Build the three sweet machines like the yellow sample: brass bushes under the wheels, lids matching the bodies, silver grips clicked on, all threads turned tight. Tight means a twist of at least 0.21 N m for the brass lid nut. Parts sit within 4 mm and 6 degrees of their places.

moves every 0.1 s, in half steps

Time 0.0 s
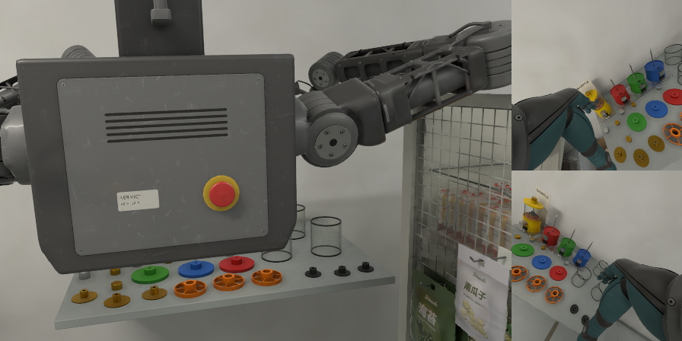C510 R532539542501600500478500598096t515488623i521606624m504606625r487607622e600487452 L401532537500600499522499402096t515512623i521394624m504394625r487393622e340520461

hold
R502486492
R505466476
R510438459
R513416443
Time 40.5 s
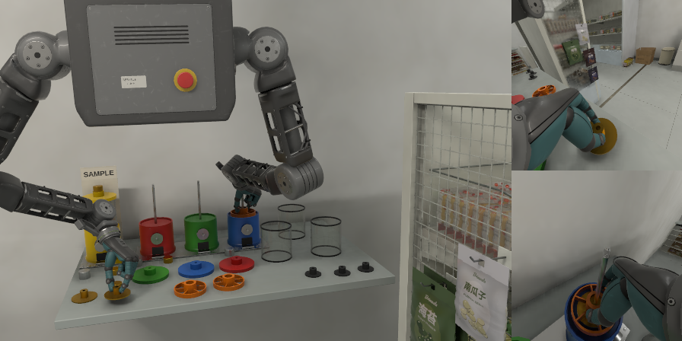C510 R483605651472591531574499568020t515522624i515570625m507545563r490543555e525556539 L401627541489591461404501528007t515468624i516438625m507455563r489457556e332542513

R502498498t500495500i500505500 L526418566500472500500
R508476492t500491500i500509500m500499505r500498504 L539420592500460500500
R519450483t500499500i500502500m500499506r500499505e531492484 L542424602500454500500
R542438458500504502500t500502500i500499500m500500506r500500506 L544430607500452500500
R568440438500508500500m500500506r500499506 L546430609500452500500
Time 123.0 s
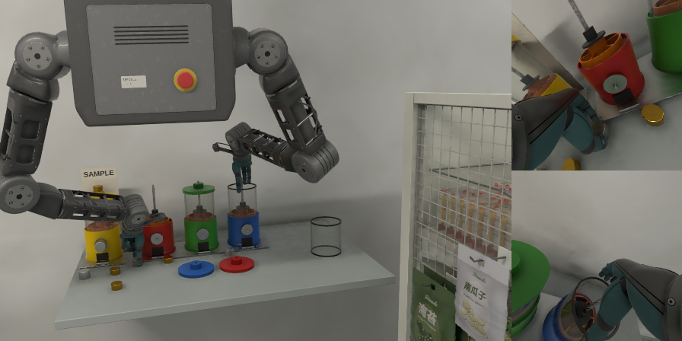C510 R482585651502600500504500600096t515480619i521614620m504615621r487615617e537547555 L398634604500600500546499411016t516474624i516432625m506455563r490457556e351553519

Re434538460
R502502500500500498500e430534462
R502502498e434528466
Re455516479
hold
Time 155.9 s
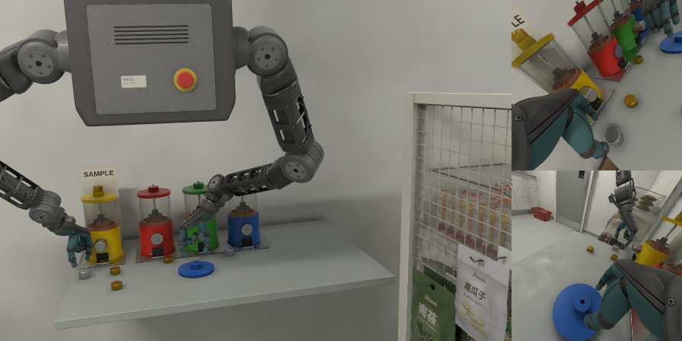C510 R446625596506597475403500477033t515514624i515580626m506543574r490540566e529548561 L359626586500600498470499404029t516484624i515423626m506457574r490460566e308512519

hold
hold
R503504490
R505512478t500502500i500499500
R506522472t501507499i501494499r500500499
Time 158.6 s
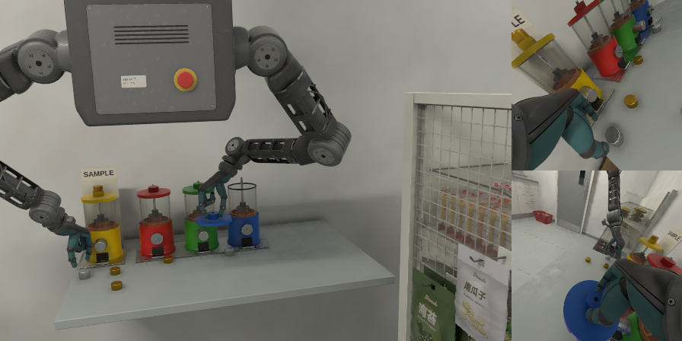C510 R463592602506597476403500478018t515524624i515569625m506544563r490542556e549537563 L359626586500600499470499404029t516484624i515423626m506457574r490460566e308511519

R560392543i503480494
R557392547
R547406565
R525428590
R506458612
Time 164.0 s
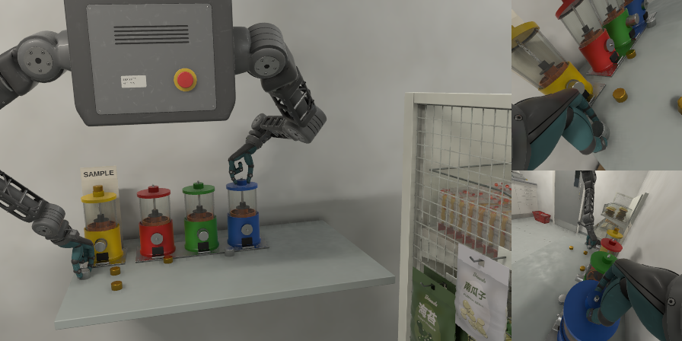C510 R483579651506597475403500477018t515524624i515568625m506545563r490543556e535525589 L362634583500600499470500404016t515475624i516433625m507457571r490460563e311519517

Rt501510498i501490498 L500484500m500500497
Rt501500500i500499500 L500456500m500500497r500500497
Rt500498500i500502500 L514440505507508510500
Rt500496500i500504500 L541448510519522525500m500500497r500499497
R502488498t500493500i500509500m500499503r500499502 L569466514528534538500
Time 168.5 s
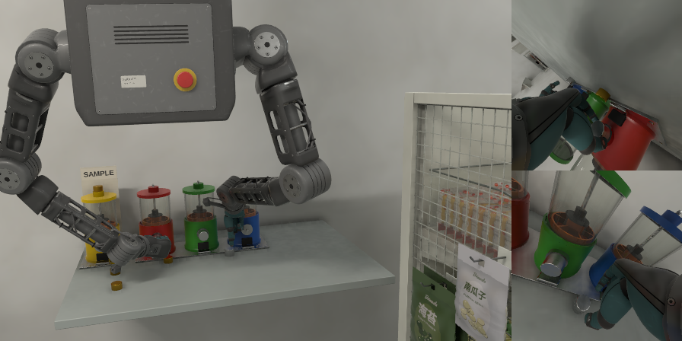C510 R474624622500600500504500600029t515516624i515577625m506544574r490540566e527555525 L413622612480499598411458481016t516475624i515433625m507456563r490457556e343545539

hold
L500500502
hold
hold
hold
L500500502
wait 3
Lt502481495i503519495
Lt501491498i501509498
L500500506t500501500i499500500
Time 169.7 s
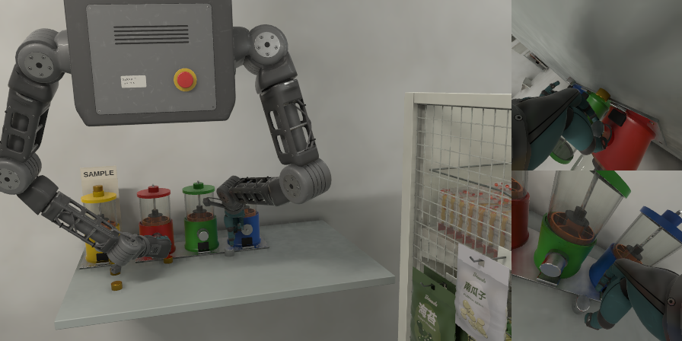C510 R474624622500600500504500600029t515516624i515577625m506544574r490540566e527555525 L413622611480499598411458481017t516476624i516433626m507456563r490457556e343545539

L498500506t500502500i500498500
Lt500504500i500495500
Lt500505500i500493500m500501503r500501503
Li500494500m500500506r500501505
Lt500502500m500500506r500501505
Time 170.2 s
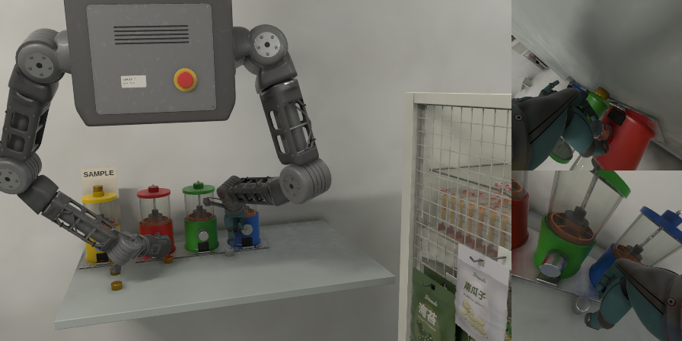C510 R474624622500600500504500600029t515516624i515577625m506544574r490540566e527555525 L413622612480498598411458481026t516482624i515425626m507456566r490458558e343545539

Li500499500m500500506r500501506
Lm500500505r500501505
Lm500500504r500501504
L503500488r500501502
L508500472
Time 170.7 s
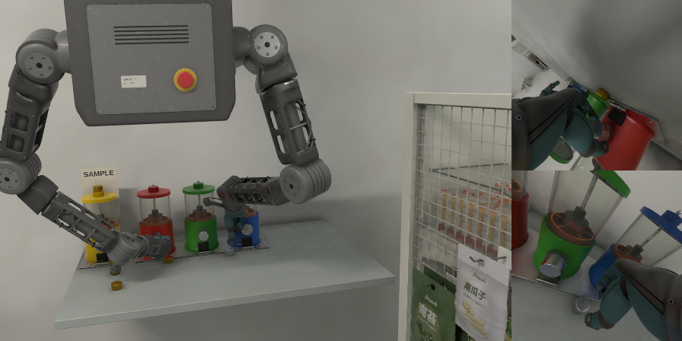C510 R474624622500600500504500600029t515516624i515577625m506544574r490540566e527555525 L413622612480498598411458481027t515482624i515424626m507456573r490459565e343545539

L516504467
L527508477
L534510494
L534512504
L524510505
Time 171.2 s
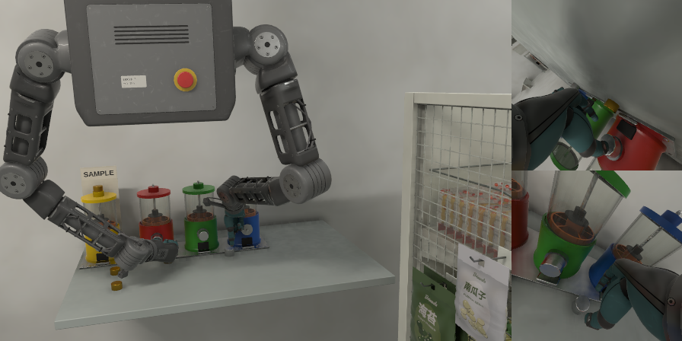C510 R474624622500600500504500600029t515516624i515577625m506544574r490540566e527555525 L420624607480498598411458481027t515482624i515424626m507456574r490460566e348548537

hold
hold
hold
L500500500
L500500502
L500500506
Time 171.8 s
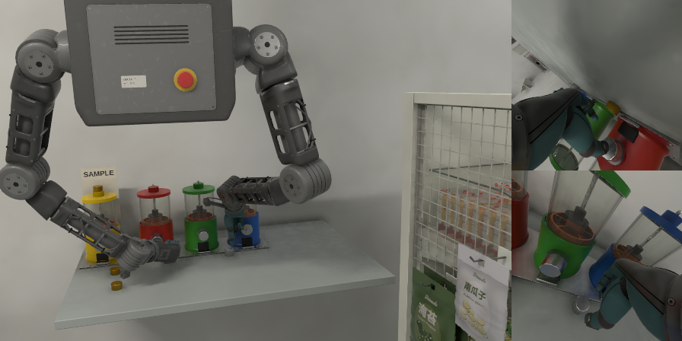C510 R474624622500600500504500600029t515516624i515577625m506544574r490540566e527555525 L421624608480499598411458481027t515482624i515424626m507456574r490460566e349548537

L497500510
L497500512
L497500512
L495500518t500499500
L495498522t500499500
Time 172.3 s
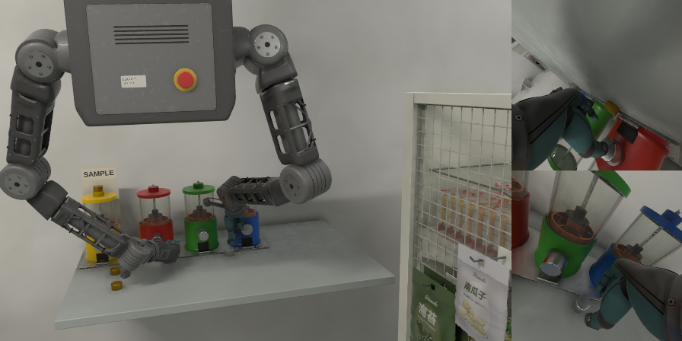C510 R474625622500600500504500600029t515516624i515577625m506544574r490540566e527555525 L421625609479499598411458481028t514483624i515424626m507456574r490460566e350548538

L493496526
L492496530
L492496534
L490494538t503497501
L488492541
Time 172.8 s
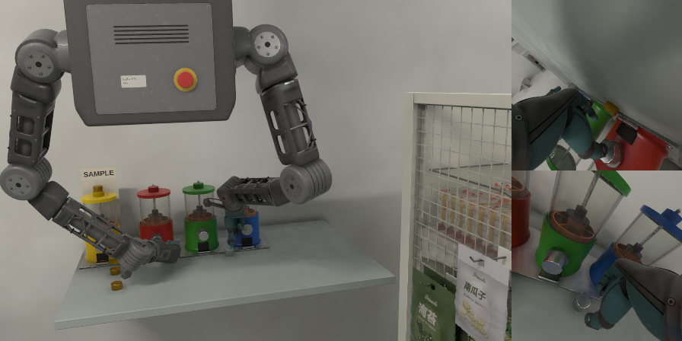C510 R475625621500600500504500600029t515516624i515577625m506544574r490540566e527555525 L421625609479499598411458480029t512484624i515424626m507456574r490460566e350549538

L487492547t504495501
L485492551t505494501
L483490557
L497496514502500500500t507492500
Lt508491500
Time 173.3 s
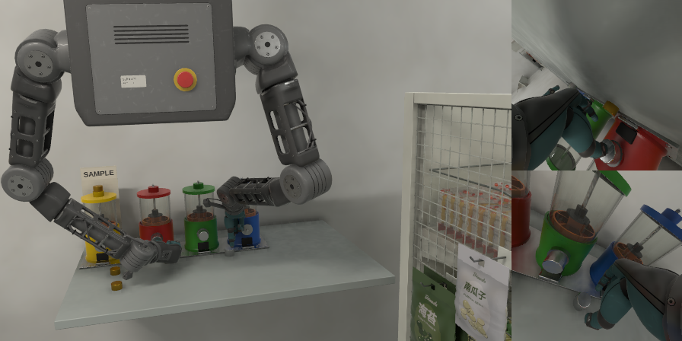C510 R474625622500600500504500600029t515516624i515577625m506544574r490540566e527555525 L421625609476497597412458477028t514483625i515424626m507456574r490460566e352549538

Lt507492500
hold
hold
Lt506492499
Lt506491499
L500496498
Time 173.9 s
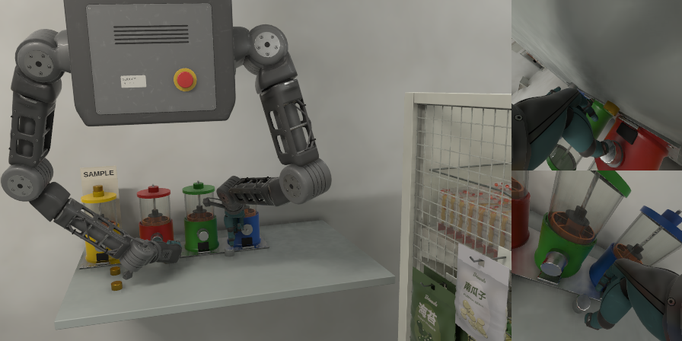C510 R474625622500600500504500600029t515516624i515577625m506544574r490540566e527555525 L421625609477498597412458478028t515483625i515424626m507456574r490460566e352549537

L505492476t506491499
L509486448t502496499
L510482426498502500500t497504500
L499476442t496506501
L486474471t496506501
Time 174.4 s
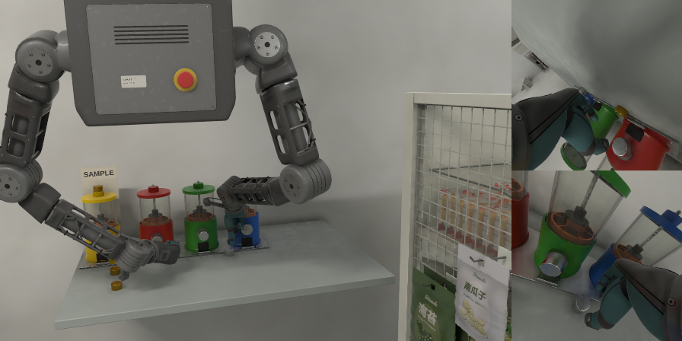C510 R474624622500600500504500600029t515516624i515577625m506544574r490540566e527555525 L422621597478499598412458480025t517480625i515424626m507456574r490460566e347549532

L482480493
hold
L500498500
hold
hold
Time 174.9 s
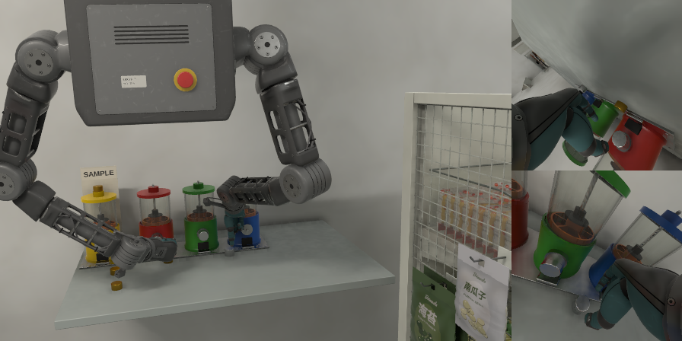C510 R474624622500600500504500600029t515516624i515577625m506544574r490540566e527555525 L420619597478499598411458480027t515482625i515424626m507456574r490460566e344547531

Li500499500m500500501
Lt499505501i501493501m499500509
Lt499516501i504482501m498493528
Lt500524499i506476499m499467545
Lt500524497i506478497m500443540
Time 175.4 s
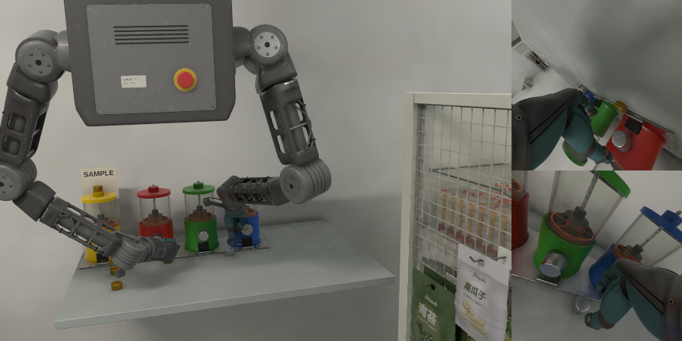C510 R474624622500600500504500600029t515516624i515577625m506544574r490540566e527555525 L420619597478499598412458480064t515500625i520403626m504439613r490460566e344547531

Li505487497m500451521
Lt500508498i503494499m502467505
hold
hold
hold
Lm500499500
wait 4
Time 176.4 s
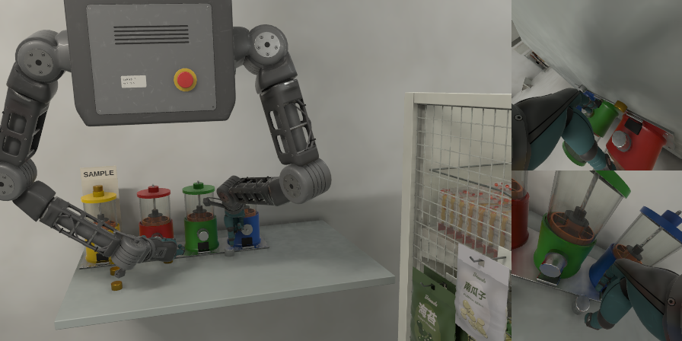C510 R474624622500600500504500600029t515516624i515577625m506544574r490540566e527555525 L420619597478499598411458480096t515512623i524394624m506394626r490460566e344547531

L494502498499490490500t500484502i500511501m500511500
L486502495495480478500t500482502i500512501m500512500
L480502493492470466500i500513500m500511500e509508486
L474502495490462457500t500489500i500511500m500511500e511508485
L470502496491456453500t500488500i500512500m500512500
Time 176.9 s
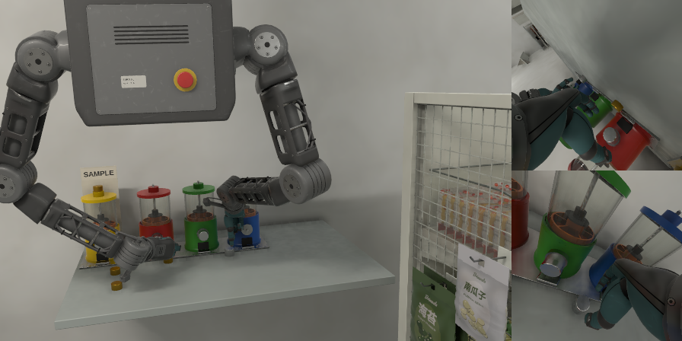C510 R474624622500600500504500600029t515516624i515577625m506544574r490540566e527555525 L417620596464508593410472468073t515495625i524408625m506406626r490460566e345549528

L470502494491454451500t500494500i500512500m500512500
L468502494491456451500t500496500i500505500m500511500
L468500494491456451500t500498500i500505500m500505500
L466500494491456451500m500504500
L466500496489454451500t500501500i500501500m500501500
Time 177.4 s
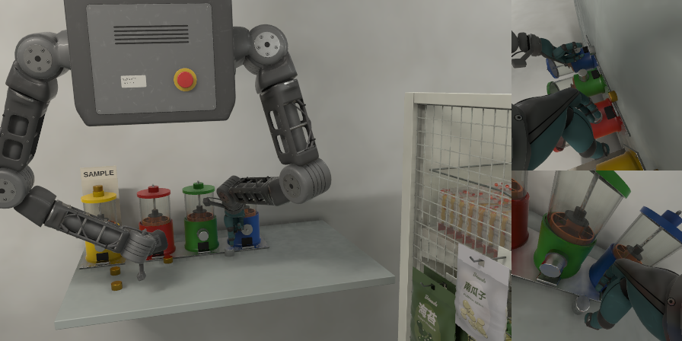C510 R474624622500600500504500600029t515516624i515577625m506544574r490540566e527555525 L408621594441536572424504435049t515486625i524421625m506422626r490460566e347550521

L464502496489456451500t500495499i500502500m500504499
L462502496491456451500t500498500i500501500m500501500
L462502496491456453500t501493499i500504500m500503499e487496483
L464500496491454453500t500501500i501500500m500499500e487494485
L462500498489456451500t500501500i500499500
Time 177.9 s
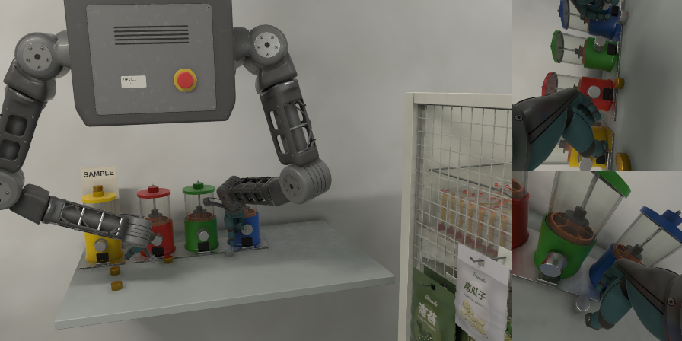C510 R474624622500600500504500600029t515516624i515577625m506544574r490540566e527555525 L398623592441571539465522409041t515481624i524425625m506425625r490460566e344550516

L460502496489456451500
L458502496491456451500
L460504496491454451500
L458504496491456451500
L458504496491456453500
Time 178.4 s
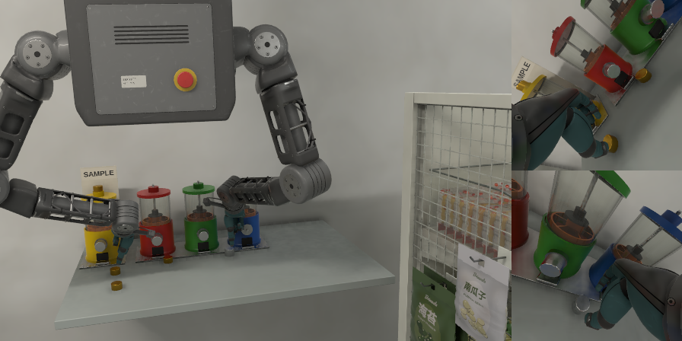C510 R474624622500600500504500600029t515516624i515577625m506544574r490540566e527555525 L389625590468594513513517402045t515483624i524423625m506424625r490460566e339546511

L458504494491458453500
L462504494490460455500e471478486
L468504494492468466500
L478502497495478478500
L490502497497488488500
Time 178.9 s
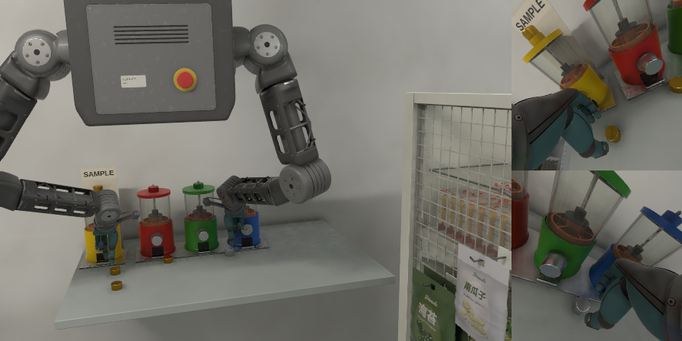C510 R474624622500600500504500600029t515516624i515577625m506544574r490540566e527555525 L381626588498600500545501411045t515483624i524423625m506424625r490460566e333542507

hold
hold
hold
hold
L508506502
L514516507502502500500t500499500i500501500
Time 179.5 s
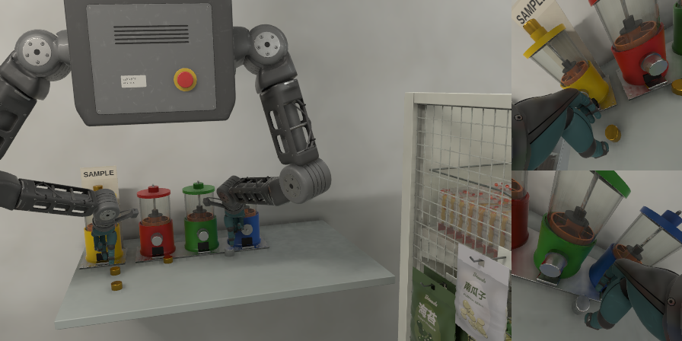C510 R474624622500600500504500600029t515516624i515577625m506544574r490540566e527555525 L381626588500600499547499412045t515483624i524423625m506424625r490460566e333542507

L516526507
L512534507t500495500i500505500m500505500
L508536504t500495500i500505500
L504532502t500495500i500505500m500505500
L500520500t500496500i500505500m500505500
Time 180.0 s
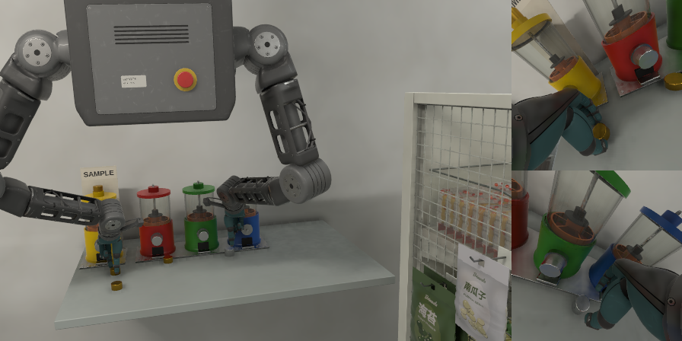C510 R474624622500600500504500600029t515516624i515577625m506544574r490540566e527555525 L384634589500600500546500411035t515478624i524428625m506428625r490460566e338545508

Lt500496500i500505500m500505500
Lt500496500i500505500m500505500
Lt500501500i500505500m500505500
Lt500499500i500501500m500501500
L500500498t500491498i500503499m500503499r500500499
